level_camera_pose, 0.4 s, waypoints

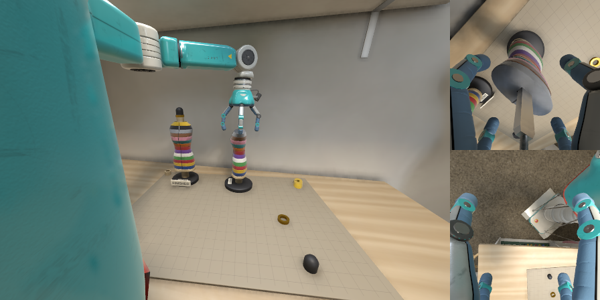R 320 -176 -142, -12 94 -33, -63 19 75, 126, tips 0 -73 123, 72 0 123, 0 72 123, -72 0 123. L 55 94 539, -2 100 0, 100 2 -9, 101, tips 0 58 123, 57 0 123, 0 -57 123, -57 0 123. Base. Head 56 18. Camera 334, 0 31 95, 100 0 0
R580456214488594467437519575126t500500500i500500500m500500500r500500500 L514523385498600500600502491101t500500500i500500500m500500500r500500500 B500500500 E500500

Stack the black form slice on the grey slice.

R580456214489594468437518576126 L512504384498600500600502491102t500501500 E499500
